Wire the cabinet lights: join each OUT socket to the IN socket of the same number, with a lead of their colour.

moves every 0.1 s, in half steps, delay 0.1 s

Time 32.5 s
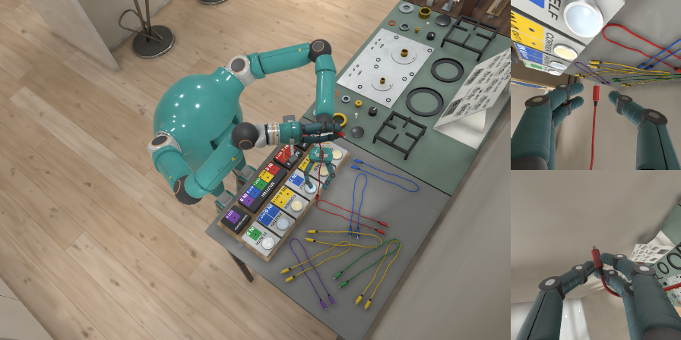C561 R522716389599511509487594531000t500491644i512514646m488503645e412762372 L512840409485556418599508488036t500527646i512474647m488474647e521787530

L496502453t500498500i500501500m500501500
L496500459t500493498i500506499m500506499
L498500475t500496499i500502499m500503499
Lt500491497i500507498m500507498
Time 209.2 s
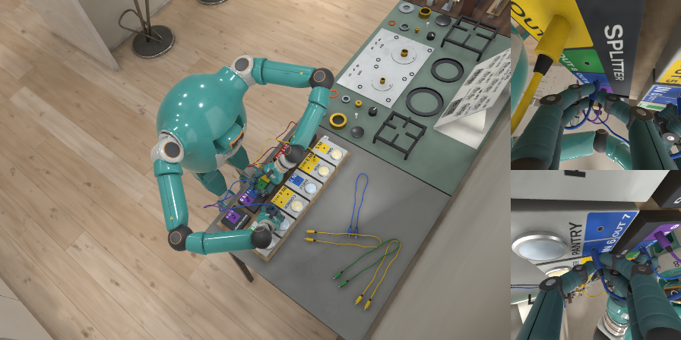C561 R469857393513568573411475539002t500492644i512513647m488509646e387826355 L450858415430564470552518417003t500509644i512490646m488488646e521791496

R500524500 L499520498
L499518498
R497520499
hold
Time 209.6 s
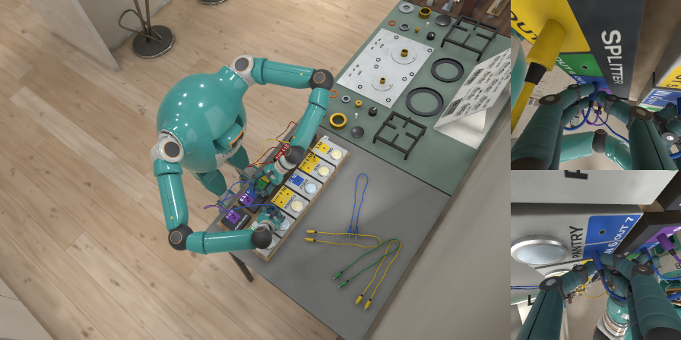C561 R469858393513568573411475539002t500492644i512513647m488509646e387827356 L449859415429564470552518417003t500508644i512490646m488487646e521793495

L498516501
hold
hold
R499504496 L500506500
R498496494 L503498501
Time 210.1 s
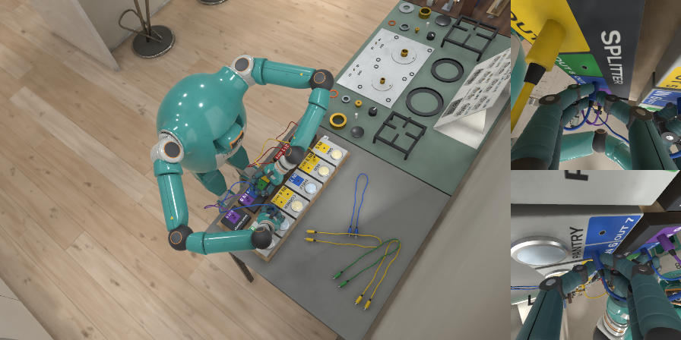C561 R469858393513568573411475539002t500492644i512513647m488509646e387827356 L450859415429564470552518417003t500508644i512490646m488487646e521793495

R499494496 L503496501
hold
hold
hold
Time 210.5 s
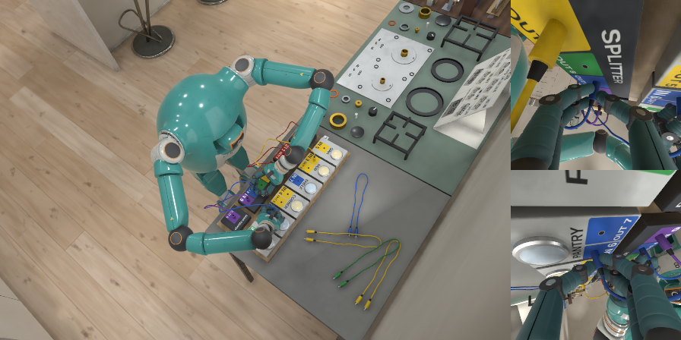C561 R469858393513568572411475539002t500492644i512513647m488508645e387827355 L450859415430565470552519417003t500509644i512490646m488487646e521792496

hold
Rt500512494i500487494m500492496 Lt500488494i500510496m500511495
R500498500t500501498i500496497m500500499 L500500500t500498498i500501499m500503498
Rt500490501i500506499m500510501 Lt500510501i500492501m500494500
Rt500486501i500509500m500513501 Lt500514501i500488501m500491500
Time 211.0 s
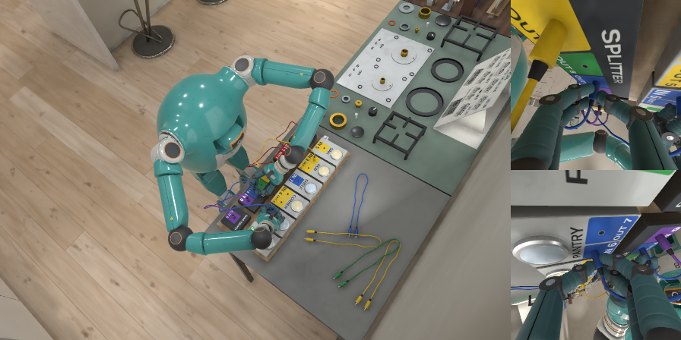C561 R469858393513568572411475539003t500491644i512513647m488508645e387826355 L450858415430565470552519417004t500509644i512490646m488487646e521792496

Rt500486501i500509500m500513501 Lt500514501i500488500m500491500
Rt500493501m500507501 Lt500507500i500493500
Ri500502500 Lt500502500i500498500m500498500
hold
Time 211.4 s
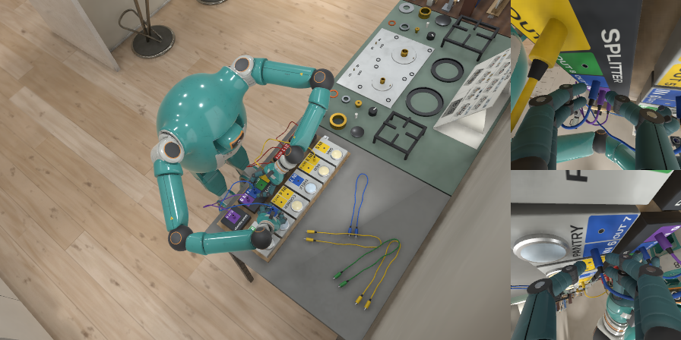C561 R469857393513568572411475539028t500477645i512522646m488521646e387826355 L450858415430565470552518417028t500523645i512478646m488478646e521792496

hold
hold
hold
hold
R498488494 L507486502
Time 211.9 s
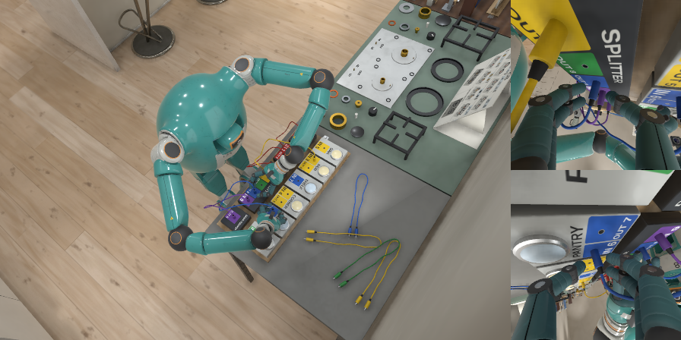C561 R469858393513568572411475539029t500476646i512522646m488522647e387826355 L450858415430565470552519417028t500523645i512478646m488478646e521792496

R496462482 L517462507
R496432468 L529434512
R496410459 L538410515
R503398457e518442492 L544396507
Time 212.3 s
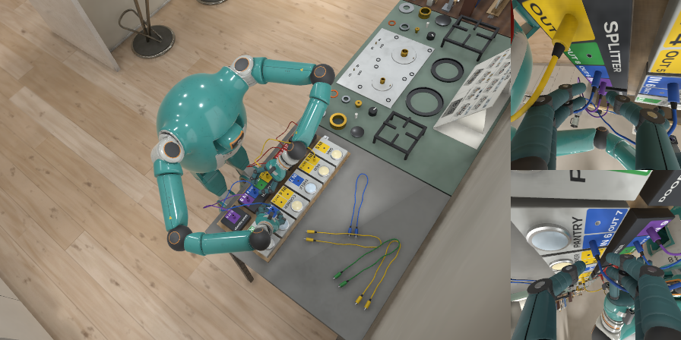C561 R468847388513568572411475539029t500476646i512522646m488522647e388820354 L455848417430565470553518417028t500523645i512478646m488478646e522785503

R518392459m500499499 L544394492
R525406467 L537406484
R522426476 L529426485
R514454485 L517454488
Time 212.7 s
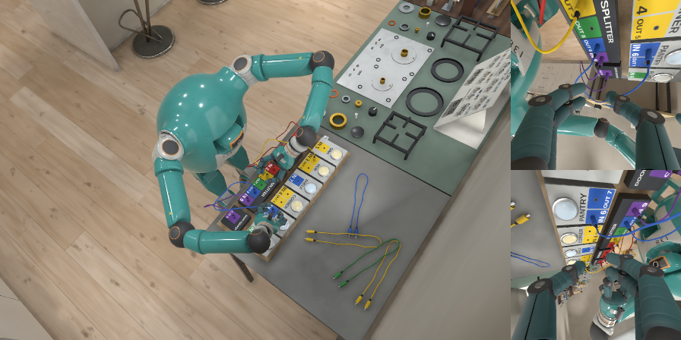C561 R471827380512568572411475539029t500476646i512522646m488522646e394810354 L463828416430565470553518417028t500523645i512478646m488478646e521778506

R506480494500502500500 L506480494
hold
L500502500
hold
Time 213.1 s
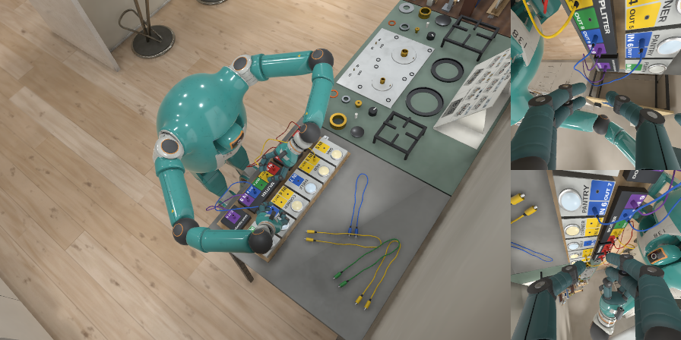C561 R473821378513568572411475539028t500476646i512522646m488521646e398807355 L465822414430565470553519417028t500523645i512478646m488478646e520776505

hold
B501500500
L500500500 B509500500
B523500501
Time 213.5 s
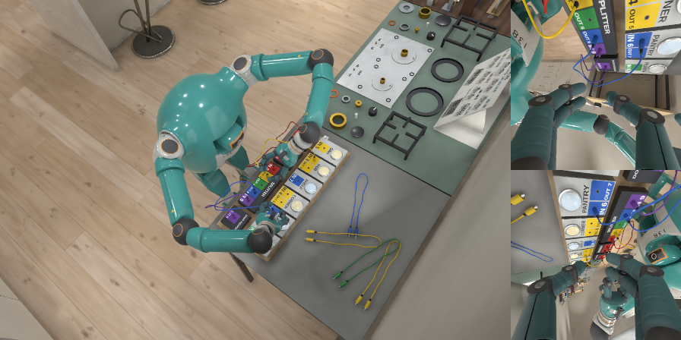C561 R473821378513568572411475539028t500476646i512522646m488521646e398807355 L465822415430565470553519417028t500523645i512478646m488478646e520776505

B538500501
B549500502
B554501502
B551501502
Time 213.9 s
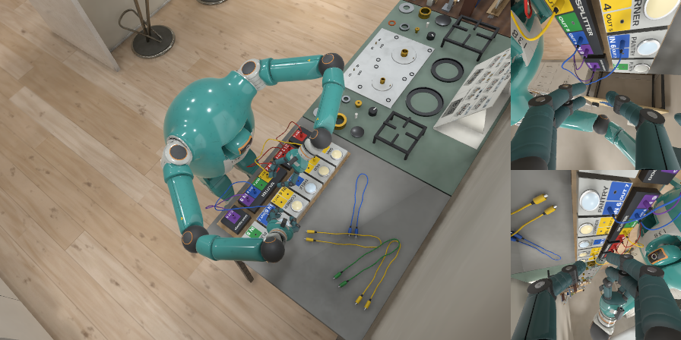C561 R485821369513568572411475539028t500476646i512522646m488521646e410807346 L477822406430565470553519417028t500523645i512478646m488478646e532776497

B542500501
B530500501
B514500500
hold
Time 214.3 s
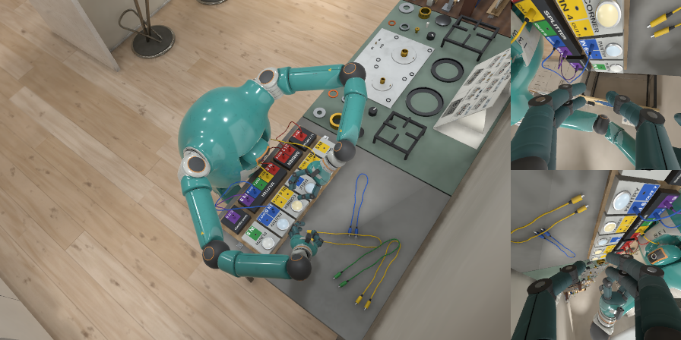C561 R503822357512568573411475538028t500476646i512522646m488521646e427807333 L494822393430565470553519417028t500523645i512478646m488478646e548776485

hold
hold
hold
hold
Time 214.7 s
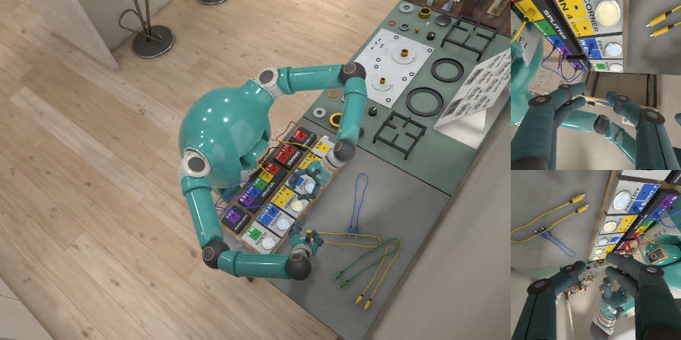C561 R501821358513568572411475539028t500476646i512522646m488521646e426807334 L492822394430565470553518417028t500523645i512478646m488478646e547776485

hold
hold
hold
hold
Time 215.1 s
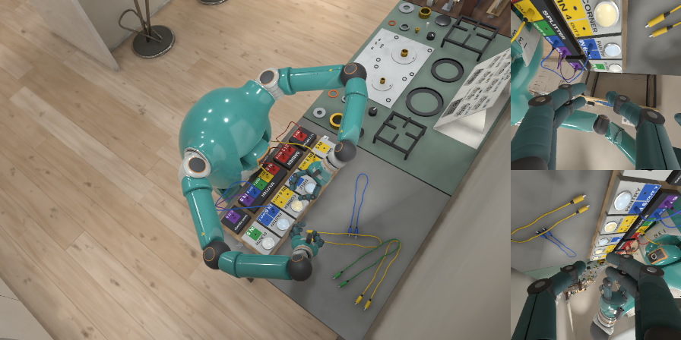C561 R501821358512568572411475539028t500476646i512522646m488521646e426807334 L493822394430565470553519417028t500523645i512478646m488478646e548776485

hold
hold
R513506488493502504500 Lt500502500i500498500m500498500
R526516471484506509500 Lt500511500i500489500m500490500
